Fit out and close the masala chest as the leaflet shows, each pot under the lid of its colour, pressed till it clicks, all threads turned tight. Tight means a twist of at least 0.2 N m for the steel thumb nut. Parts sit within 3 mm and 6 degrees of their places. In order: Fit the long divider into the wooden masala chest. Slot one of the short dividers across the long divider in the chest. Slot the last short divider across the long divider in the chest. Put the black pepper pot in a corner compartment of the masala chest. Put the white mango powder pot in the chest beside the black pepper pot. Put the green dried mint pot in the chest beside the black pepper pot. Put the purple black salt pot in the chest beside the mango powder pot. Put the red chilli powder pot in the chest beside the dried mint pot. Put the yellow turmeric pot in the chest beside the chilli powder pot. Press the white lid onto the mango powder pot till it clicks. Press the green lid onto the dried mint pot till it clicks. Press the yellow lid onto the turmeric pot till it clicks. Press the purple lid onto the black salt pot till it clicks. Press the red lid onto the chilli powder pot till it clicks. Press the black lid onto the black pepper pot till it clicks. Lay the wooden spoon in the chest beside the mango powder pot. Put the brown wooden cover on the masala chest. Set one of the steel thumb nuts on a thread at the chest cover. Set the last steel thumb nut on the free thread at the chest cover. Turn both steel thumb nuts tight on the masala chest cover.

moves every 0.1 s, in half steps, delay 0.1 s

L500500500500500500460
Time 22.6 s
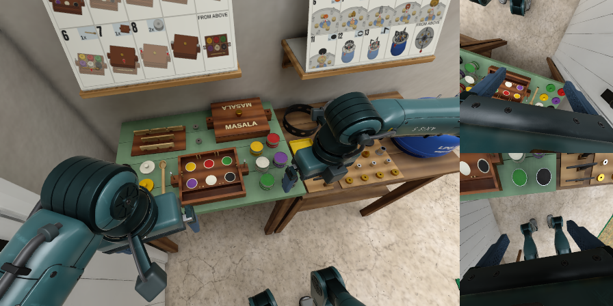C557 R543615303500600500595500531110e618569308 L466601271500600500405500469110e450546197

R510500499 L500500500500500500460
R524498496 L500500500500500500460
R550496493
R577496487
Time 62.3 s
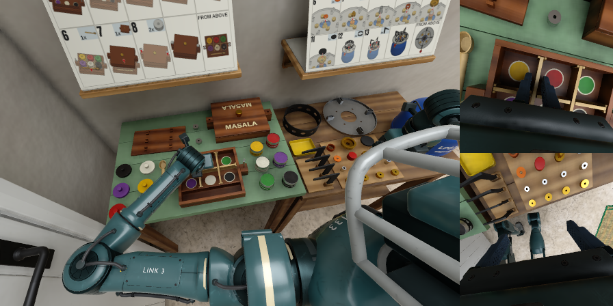C557 R611637330500600500600500506110e682600311 L465668346492590542598500519020e430615259

L500486500
L500470500
L504448499
L508430500498498501500
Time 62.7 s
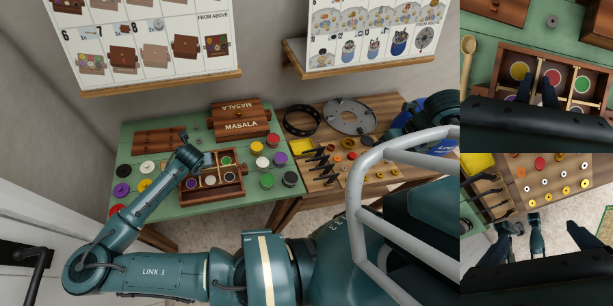C557 R611637330500600500600500506110e682600311 L465664346492590542598500519020e430615258

L524422496496494501500
L542428493494488500540
L565448487491480498540
L583468484489476497540
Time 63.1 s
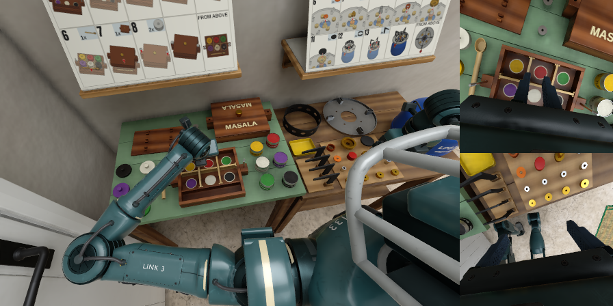C557 R611637330500600500600500506110e682600311 L471648345489591539597500525028e431611264

L594484481486472495536e523452587
L598494480486472493500e537446591
L600502479486472493500e543450590
L600506479486472493500
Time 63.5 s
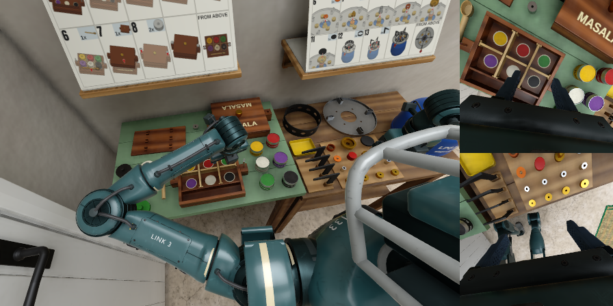C557 R611637330500600500600500506110e682600311 L492645341486595528590500544064e436601282

L601510481487472491500
L601512481487472489500
L601516481486472487500e565478573
L602518481486474487500e568482567
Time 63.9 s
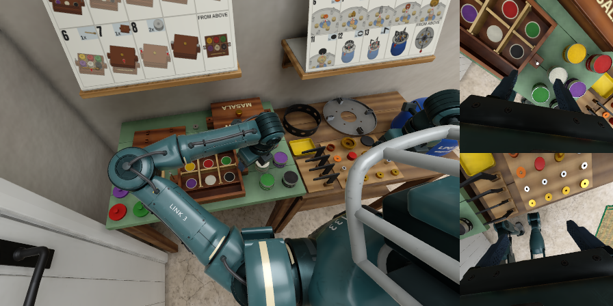C557 R611637330501600500600499506110e682600311 L514647337488598515578500562069e449593302

L601518481486474487500e569490562
L601518481488474487500e569496556
L599522482490474486500e567502550
L587528485491478488500e559510542
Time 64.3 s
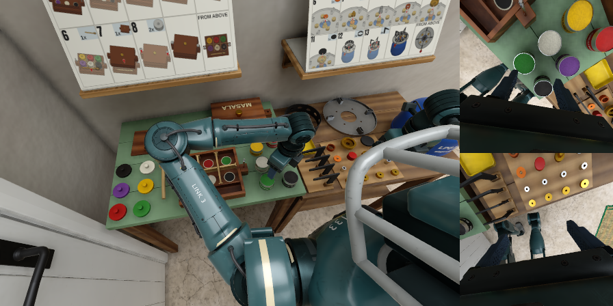C557 R611637330501600500600499507110e682600311 L537651332495600504565500576069e464590316

L556534491494486491500e539514529
L526536495498494494500
L508522498
hold
